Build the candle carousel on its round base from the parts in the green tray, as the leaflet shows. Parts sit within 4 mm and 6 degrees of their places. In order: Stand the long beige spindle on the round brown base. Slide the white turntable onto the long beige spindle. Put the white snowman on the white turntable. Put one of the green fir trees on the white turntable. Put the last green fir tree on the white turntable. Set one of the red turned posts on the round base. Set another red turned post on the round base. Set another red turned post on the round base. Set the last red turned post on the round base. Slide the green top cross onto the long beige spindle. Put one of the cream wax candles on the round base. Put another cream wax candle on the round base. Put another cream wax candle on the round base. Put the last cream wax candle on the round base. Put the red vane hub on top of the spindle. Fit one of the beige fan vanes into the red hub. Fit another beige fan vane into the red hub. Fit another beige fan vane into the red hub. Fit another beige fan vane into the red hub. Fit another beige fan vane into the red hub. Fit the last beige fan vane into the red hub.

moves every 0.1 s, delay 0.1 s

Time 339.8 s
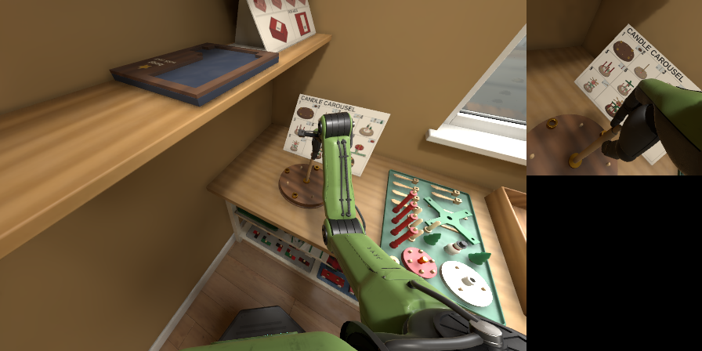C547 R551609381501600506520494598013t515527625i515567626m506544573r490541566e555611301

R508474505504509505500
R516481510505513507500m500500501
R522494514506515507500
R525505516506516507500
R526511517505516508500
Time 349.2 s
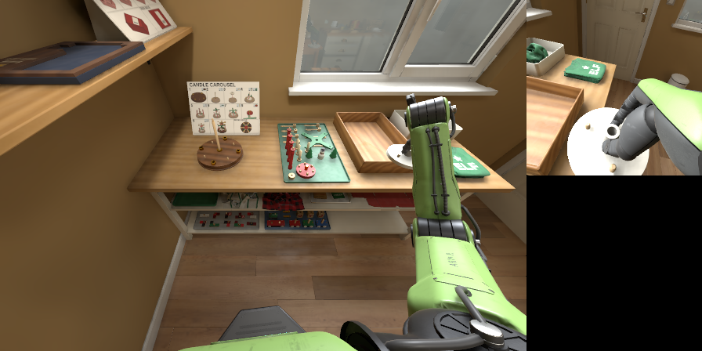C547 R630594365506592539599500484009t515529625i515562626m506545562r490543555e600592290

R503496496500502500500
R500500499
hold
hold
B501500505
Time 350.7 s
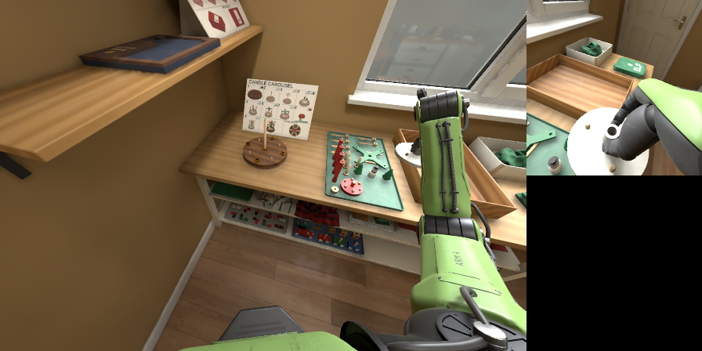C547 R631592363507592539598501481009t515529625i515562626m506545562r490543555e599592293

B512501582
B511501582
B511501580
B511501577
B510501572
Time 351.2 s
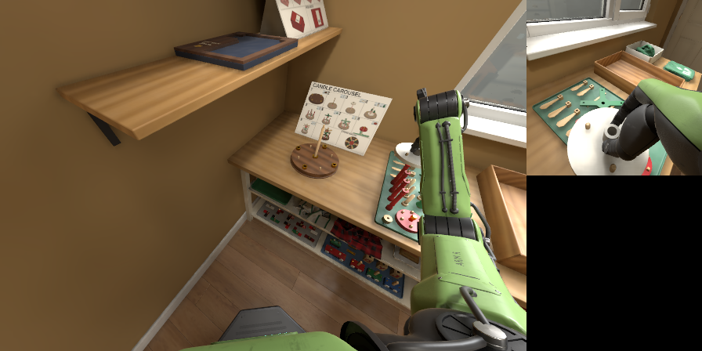C547 R631592363507592538598501481009t515529625i515562626m506545562r490543555e599592293

B509501566
B508501559
R500499499 B507501550
B505501541
R501499499 B504500531
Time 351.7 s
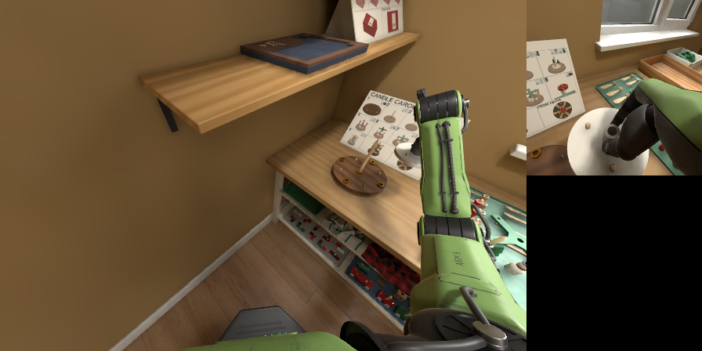C547 R631592363507592538598500481009t515529625i515562626m506545562r490543555e600592290

B503500520
B501500510
R501499499
hold
hold
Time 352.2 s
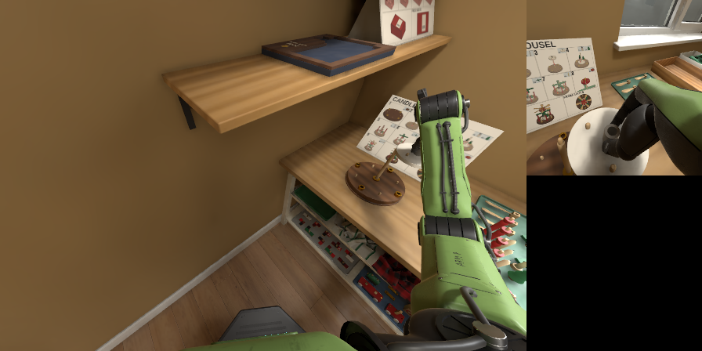C547 R632592363507592538598500481009t515529625i515562626m506545562r490543555e601592289

hold
R500501515500494500500
R501502529500488500500
R502503541500484500500
R502505545501483500500
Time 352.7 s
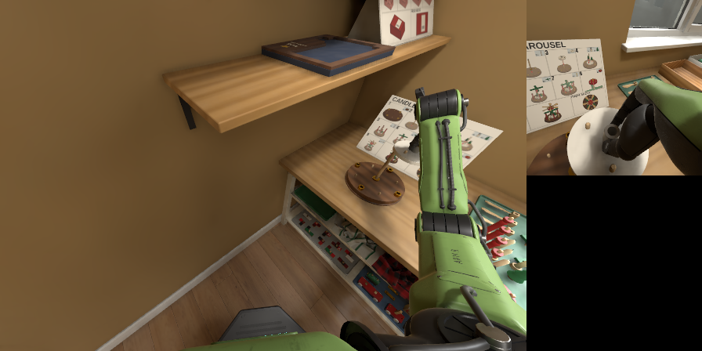C547 R632593371503592539600501492009t515529625i515562626m506545562r490543555e598590294

R501509537501486500500
R500512524501491500500
R500508511
R500503504
hold
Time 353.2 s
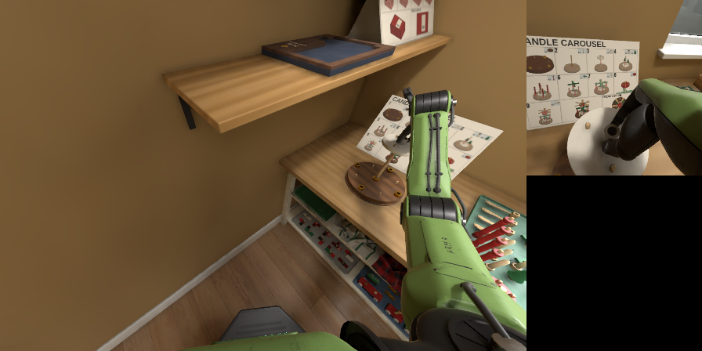C547 R632597384495592539600501509009t515529625i515562626m506545562r490543555e594588299

hold
hold
R500499499500499499500
R500500499499499499500
R500503499
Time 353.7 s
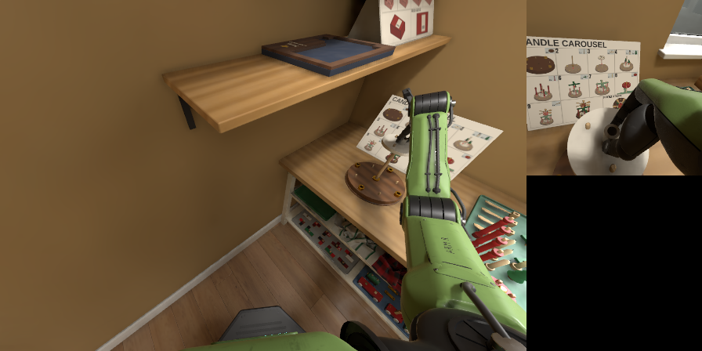C547 R632598384496592539599500510009t515529625i515562626m506545562r490543555e594588299

R499506499
R499508500
R499508500
R500508500
R500507500
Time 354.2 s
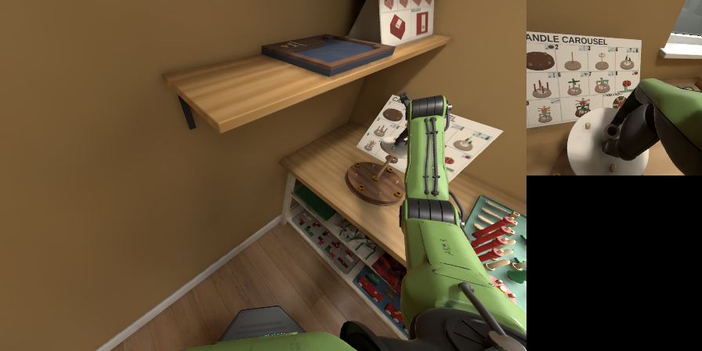C547 R632601384496592538600500510009t515529625i515562626m506545562r490543555e593590298

R500504499
hold
hold
R500500500500500500500
R500502500
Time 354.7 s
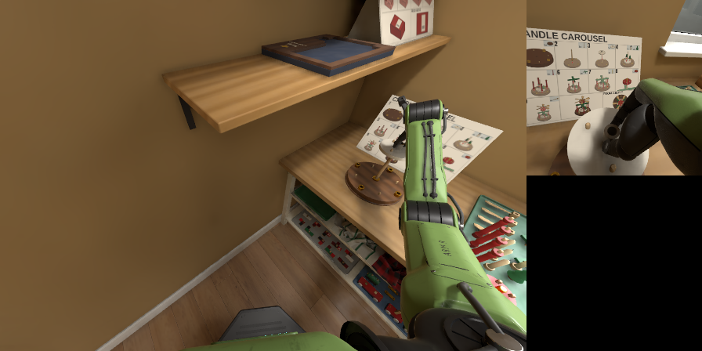C547 R632603384496592538600500510009t515529625i515562626m506545562r490543555e594591297

R499513500500501500500
R499526500501502500500
R499536500
R500542500
R500544500500500501500
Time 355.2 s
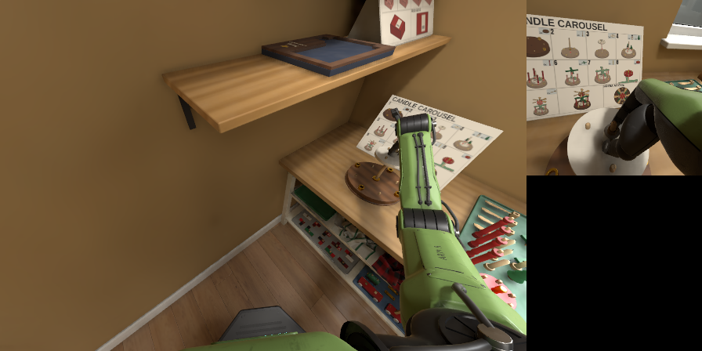C547 R632617384497592539600500508009t515529625i515562626m506545562r490543555e593597294

R499544500500499500500
R499543500500497500500
R500543500500497500500
R500536500501497500500
R500528500500497500500
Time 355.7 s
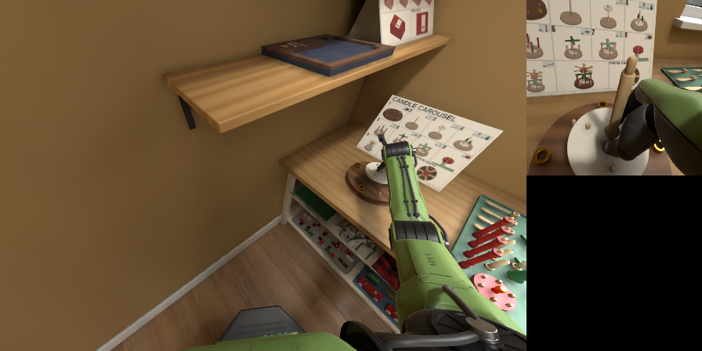C547 R632640384494592539599501512009t515529625i515562626m506545562r490543555e590603290

R500515500500498500500
R499505500
hold
hold
hold
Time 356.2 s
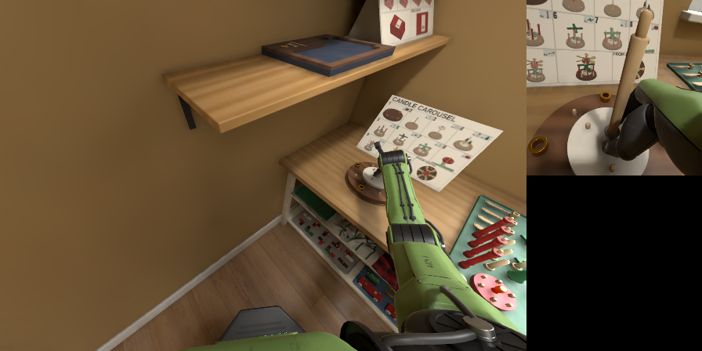C547 R632644384494592539599501514009t515529625i515562626m506545562r490543555e590604290

Rt501508498i501493498
Rt500503499i500498499
Rt500499500i500501500
Rt500498500i500502500
Rt500496500i500503500
Rt500496500i500504500
Rt500494500i500507500m500499505r500498504
Rt500496500m500499506r500497506
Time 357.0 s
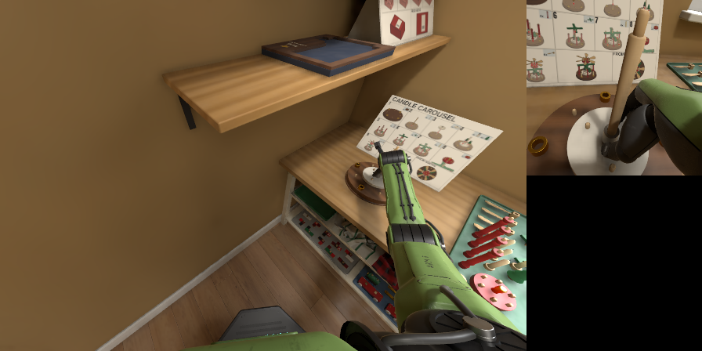C547 R632644384494592539599501514018t515524625i515568626m506545563r490543556e590604290

Rt500498500m500500506r500498507
Rm500500506r500499506
R500499500m500500505r500500504
R500493500m500500502r500500503
R500486500500501500500m500500502
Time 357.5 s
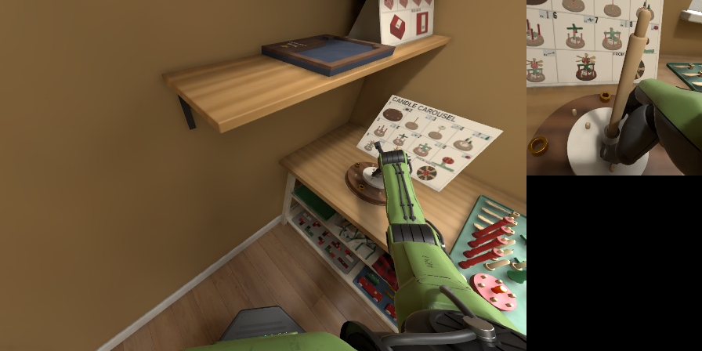C547 R632643384494592539599501514021t515522625i515572626m506544572r490541565e590604290

R500476500500502500500
R500467500500503500500
R500458500500503500500m500500501
R499454500500503500500
R499451500499501500500
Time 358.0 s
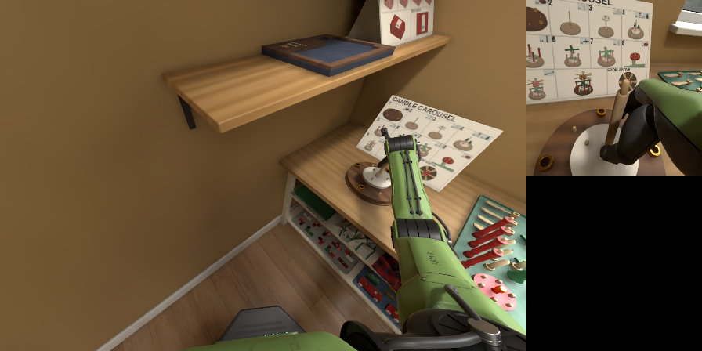C547 R632625385496592539600500509021t515522625i515572626m506544574r490541566e592599293

R500450500
R500451500499499500500
R499455500499498500500
R499464500499497499500
R499475501
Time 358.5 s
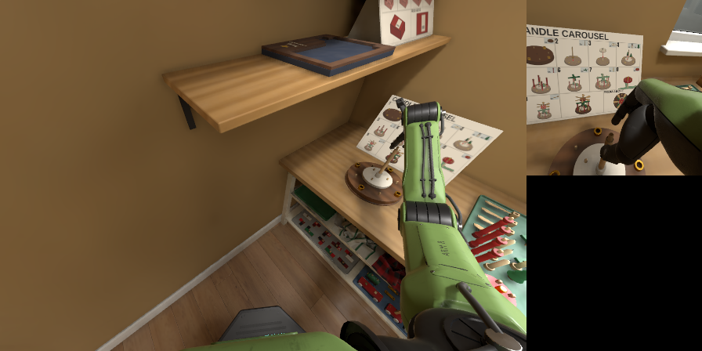C547 R632601384496593537599500511021t515522625i515572626m506544574r490541566e593590298

R499487501500499500500
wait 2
R500500500
hold
B501500494
B502500483
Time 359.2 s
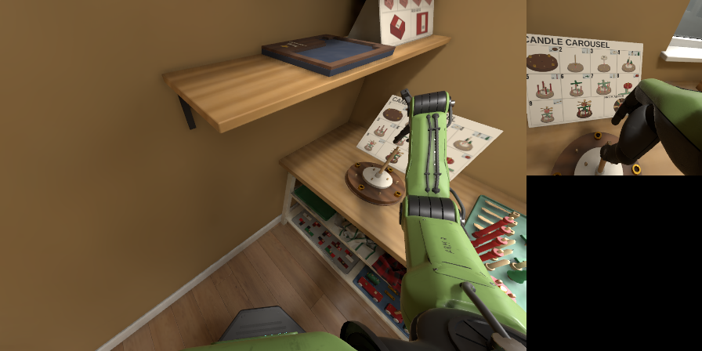C547 R632598385496593537599500512021t515522625i515572626m506544574r490541566e594588299

Ri500499500 B503500468
R502500499 B504500456
B505500445
R501499499 B505500437
B506500430
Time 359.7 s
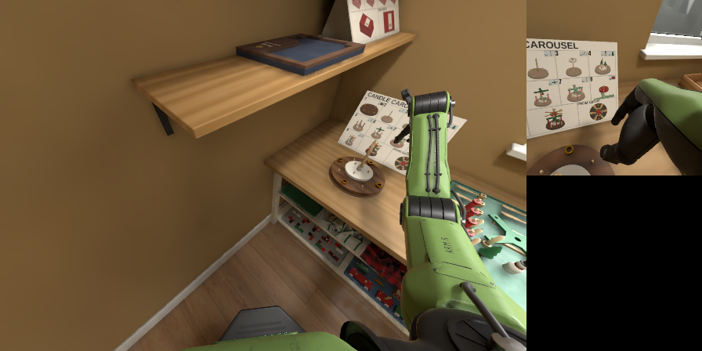C547 R632598384496593537599500512021t515522625i515571626m506544574r490541566e596588297

R500499499500500500500 B507499424
B508499420
B507499420
R500500500 B507499422
B507499426
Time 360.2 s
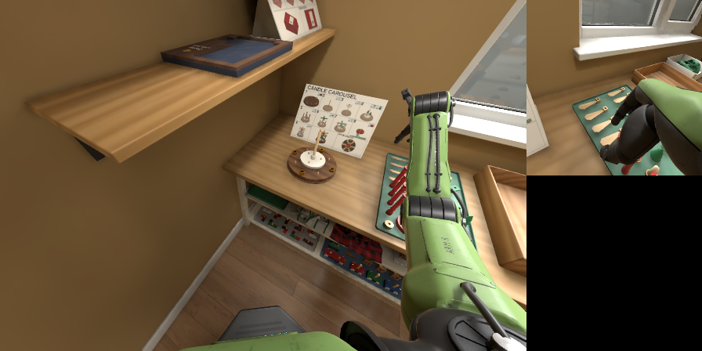C547 R632598384496593537599500512021t515522625i515571626m506544574r490541566e596588297

B507500432
B506500439
R499500500 B504500448
B503500459
B503500472
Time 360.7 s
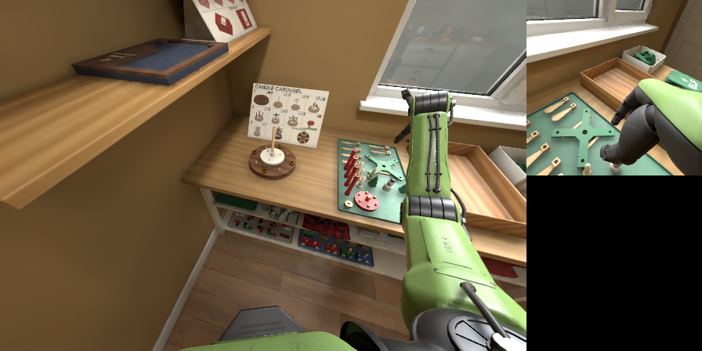C547 R632598384496593537599500512021t515522625i515571626m506544574r490541566e594588298

R498500500 B502500485
R497500502
hold
hold
R500500499
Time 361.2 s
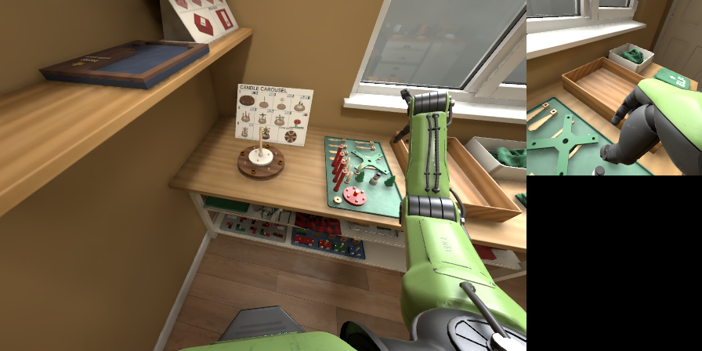C547 R632598385495593537599500512021t515522625i515571626m506544574r490541566e593588299

hold
hold
hold
hold
R500511500
R500525500500501500500
